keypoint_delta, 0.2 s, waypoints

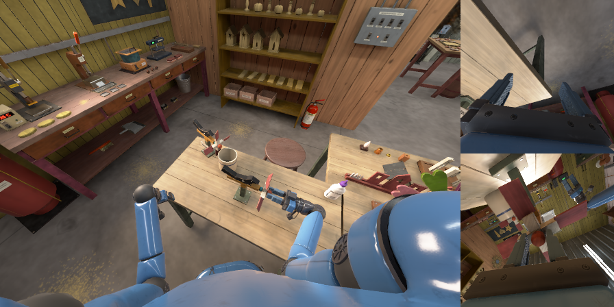R 201 717 353, -90 -2 43, -41 -27 -87, 36. L -350 767 330, -9 96 28, -93 2 -36, 94. Base. Camera 877, 0 76 65, 100 0 0

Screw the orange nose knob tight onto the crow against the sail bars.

R500500499501475503499527502 L500500500 B500500500
